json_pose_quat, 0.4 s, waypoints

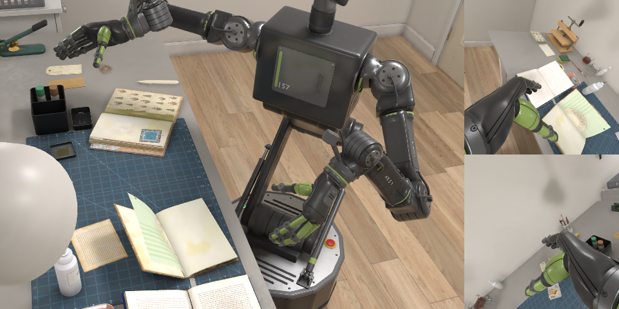R 450 -462 353, 92 -1 -39, -2 -100 -2, 96, tips 15 -12 123, 21 106 124, 4 106 125, -13 107 122, -28 104 102. L 537 122 215, 18 -79 -58, -86 -41 29, 96, tips 15 12 123, 21 -106 124, 4 -106 125, -13 -107 122, -28 -104 102. Camera 1280 328 1024, -69 -30 -65, -46 89 8
{"right": {"position": [0.450, -0.462, 0.353], "rotation": [0.004, -0.833, 0.014, -0.553], "gripper": 0.096, "thumb": [0.015, -0.012, 0.123], "index": [0.021, 0.106, 0.124], "middle": [0.004, 0.106, 0.125], "ring": [-0.013, 0.107, 0.122], "little": [-0.028, 0.104, 0.102]}, "left": {"position": [0.537, 0.122, 0.215], "rotation": [0.346, 0.785, -0.419, 0.299], "gripper": 0.096, "thumb": [0.015, 0.012, 0.123], "index": [0.021, -0.106, 0.124], "middle": [0.004, -0.106, 0.125], "ring": [-0.013, -0.107, 0.122], "little": [-0.028, -0.104, 0.102]}}

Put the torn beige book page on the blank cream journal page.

{"right": {"position": [0.459, -0.455, 0.345], "rotation": [-0.005, -0.842, -0.039, -0.539]}}
